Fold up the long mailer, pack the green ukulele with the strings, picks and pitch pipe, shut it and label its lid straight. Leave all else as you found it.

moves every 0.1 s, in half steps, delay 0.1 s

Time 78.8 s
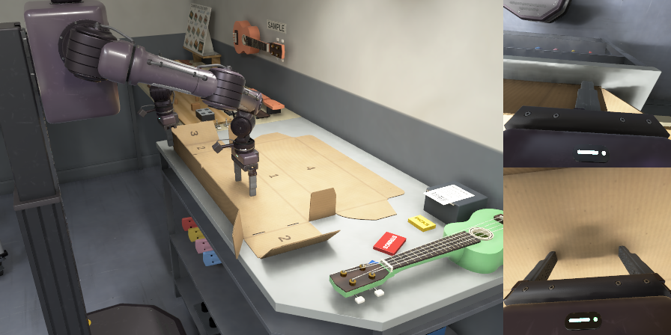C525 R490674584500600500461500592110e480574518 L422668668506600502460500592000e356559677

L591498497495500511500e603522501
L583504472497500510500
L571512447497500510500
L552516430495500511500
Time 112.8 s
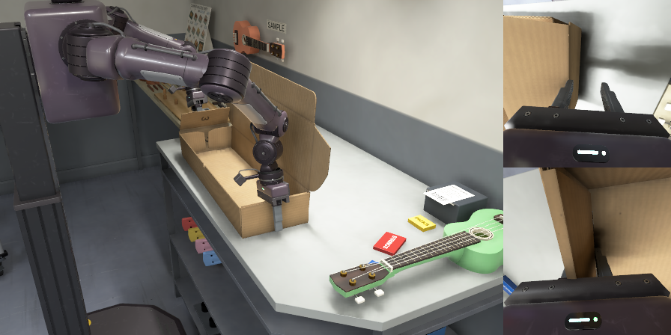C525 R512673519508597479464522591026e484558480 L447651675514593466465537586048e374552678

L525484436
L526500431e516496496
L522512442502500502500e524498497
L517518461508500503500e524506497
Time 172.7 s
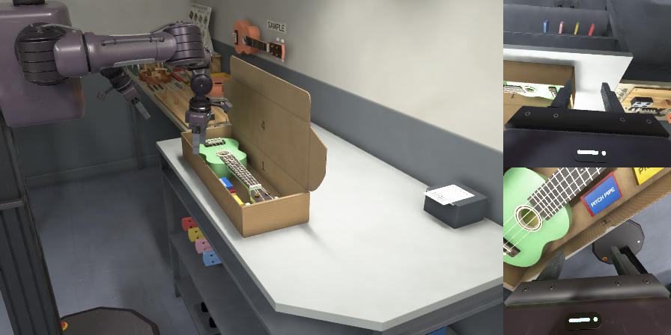C525 R453643596490599501487500401081e457549525 L400634657543588517462500593050e299549656

hold
R521462465501506494470e513460466 L538502472500500498490
R545426431503512490500e522436430 L577506448502500498500
R555416417503514490500e518430417 L594506436
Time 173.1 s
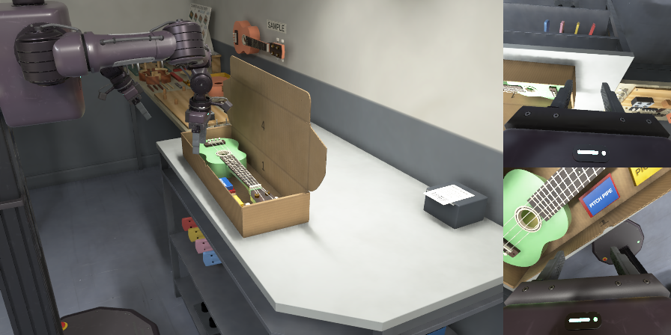C525 R455640593492600502485501401081e458546522 L403635655544588517462501593050e303550660

R555418417503514490500e507426420 L593506434502500498500
R551416418502516488500e497426422 L588506435
R547414420502516488500e487428425 L579506432
R547414422502516488500e483440426 L572506427
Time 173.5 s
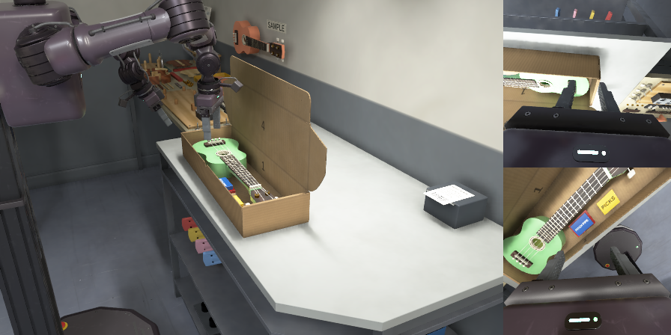C525 R468622576502600505474505404081e461529502 L424637641545588518462500593040e336551673

R552414424502518488500e476444429 L569506419
R557412433506528489500e471448438 L562506412500500502500
R560410443510540488500e472458443 L555506407499500504500
R564406454514554488500e469460456 L550506402
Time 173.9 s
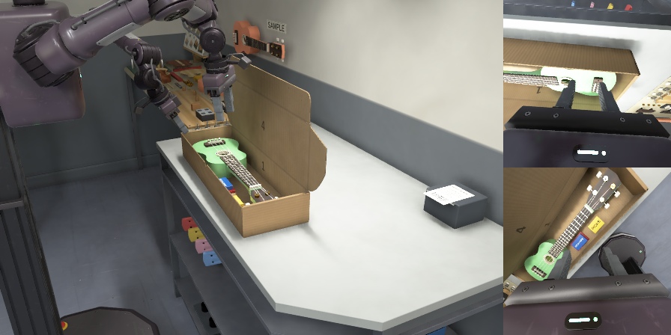C525 R482600559513599508455513412051e454514481 L442639622544588518462500593040e377553668

R568404466519564489500e473468470 L546508400498500502500
R573404477523568489500e485486480 L544508401499500504500e600526425
R579416487525566490500e497500492 L546506400499500504500e578562422
R589450503525546492500e509510507 L546508400497500505500e559586419
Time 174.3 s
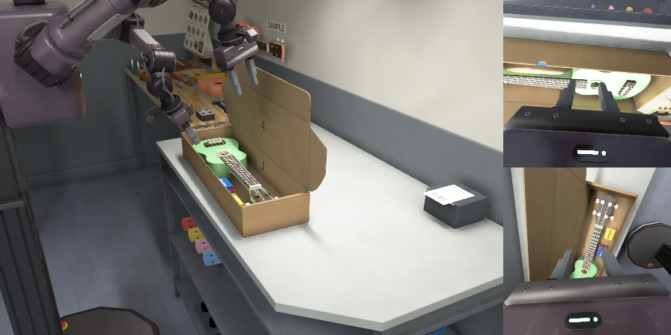C525 R498579552527595514421530446051e449510475 L453640600541589517462499593040e399560651

R600484518523522495500e519520517 L544510403497500505500e552566416
R608508531524504497500e526532529 L545510405499500504500
R604520535524494497500e529536534 L542506411498500502500
R564516521516494496500 L524502444
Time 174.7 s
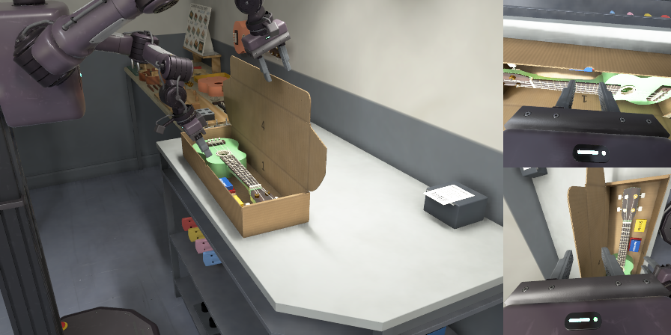C525 R522576556531591527415540466051e454515479 L464643579538591516462500592040e411569632

R516504510 L503498481500502500500
hold
hold
hold
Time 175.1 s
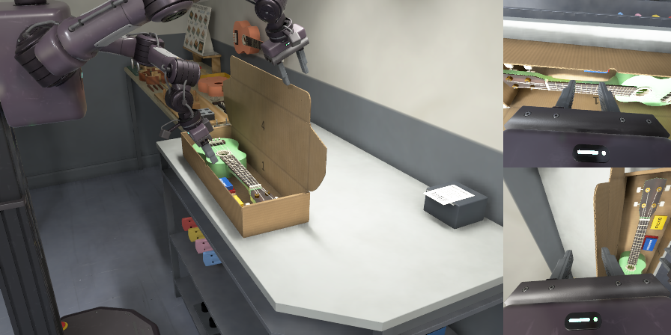C525 R527578558532589532416542466051e455516480 L466643574537591516462500593040e412569630

hold
R502504500 L502500500
R500502502
L498498500
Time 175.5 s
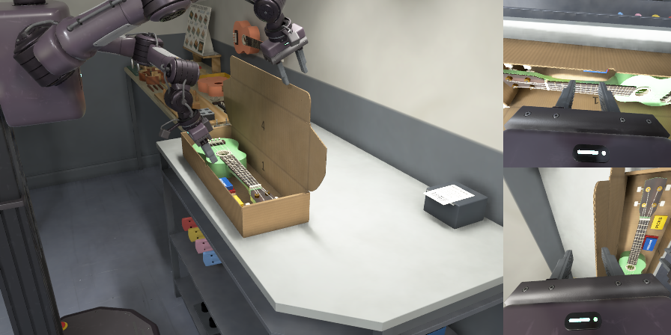C525 R528578558532589532416542466051e455517480 L466643574537591516462500593040e412569630

hold
R494498503
hold
R498508500 L500506502
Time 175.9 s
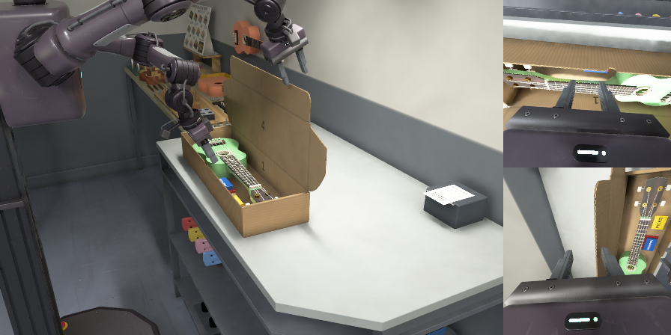C525 R527578559532589532416543466051e455517480 L466643574537591515462500593040e412569629

R500530502 L509526505e501502496
R498550502 L513544508500498500500e500508498
R498560502 L518550510
R494558501 L511542506
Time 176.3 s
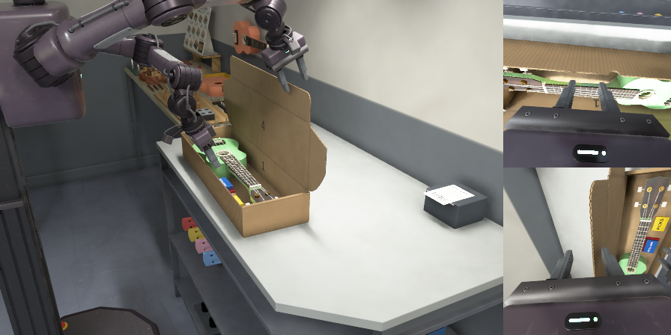C525 R528586559532589532416543466051e457521480 L469650575537592516462499592040e412571629

R485548496498500502500 L496520501
R481534493499500504460 L487502496
R485514496500500502460 L490496499
R492502501500500500460
